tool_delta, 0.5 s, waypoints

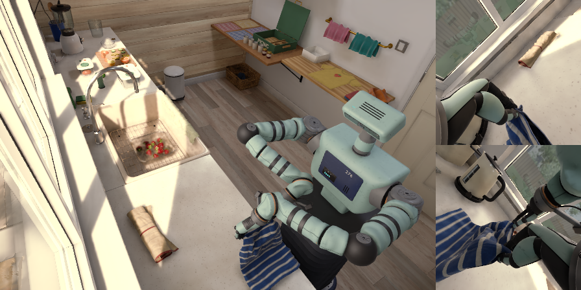R 256 978 646, -20 98 -1, -84 -17 -51, 1, tips 13 29 105, 17 42 105, 4 43 106. L 143 977 580, 1 99 12, 88 -6 47, 0, tips 12 -29 105, 17 -39 104, 4 -39 104. Base. Camera 2063, 4 67 74, 100 -6 0

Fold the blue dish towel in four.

R463492544499505501499t502524490i499485493m500492496 L536496544500494500500t504478491i499513494m500505497 B500500500
